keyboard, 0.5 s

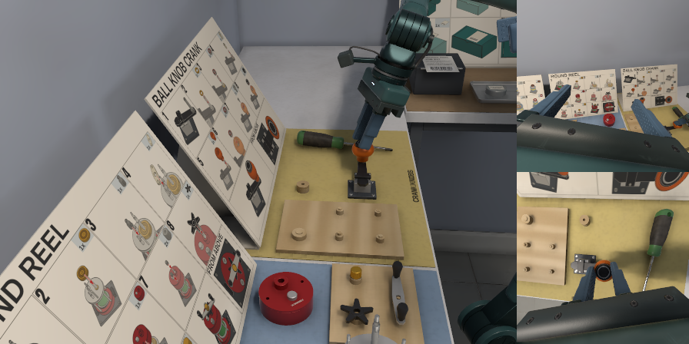R 173 463 857, -33 94 -6, -14 1 99, 28. L 212 137 429, -93 24 27, 33 24 91, 110. Camera 546, -3 52 85, 100 5 0

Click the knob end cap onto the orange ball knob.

R> w1 z12
